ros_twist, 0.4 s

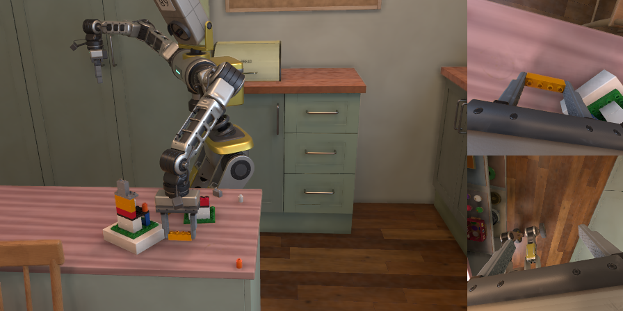R 389 -309 304, 0 0 -100, 0 -100 0, 110. L 270 653 51, 0 0 -100, 91 -41 0, 62. Base. Camera 484 1821 725, -28 -89 -36, -95 31 -3

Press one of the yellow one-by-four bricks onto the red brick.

right_twist: {linear: {x: 0.000, y: 0.000, z: 0.000}, angular: {x: 0.00, y: 0.00, z: 0.00}}
right_gripper: {position: 0.110}
left_twist: {linear: {x: -0.090, y: -0.147, z: 0.076}, angular: {x: 0.00, y: 0.00, z: 0.14}}
left_gripper: {position: 0.053}
cmd_vel: {linear: {x: 0.000, y: 0.000}, angular: {z: 0.000}}
